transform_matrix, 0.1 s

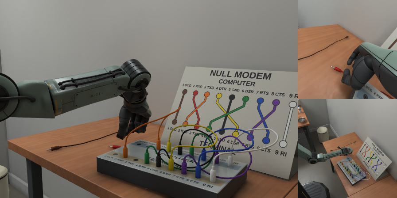R 456 -479 43, 15 26 -96, 86 -50 0, 7, tips 22 38 129, 24 75 131, 8 53 90, -13 48 79. Base. Camera -465 -399 326, 97 -17 -17, -17 -99 0
matrix: 0.479 0.865 0.148 0.456 0.826 -0.502 0.256 -0.479 0.296 0.000 -0.955 0.043; gripper: 0.007; thumb: 0.022 0.038 0.129; index: 0.024 0.075 0.131; middle: 0.008 0.053 0.090; ring: -0.013 0.048 0.079
base: 0.000 0.000 0.000

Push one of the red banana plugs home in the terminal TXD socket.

matrix: 0.480 0.865 0.148 0.457 0.828 -0.503 0.250 -0.477 0.290 0.003 -0.957 0.039; index: 0.023 0.075 0.131; middle: 0.008 0.052 0.089
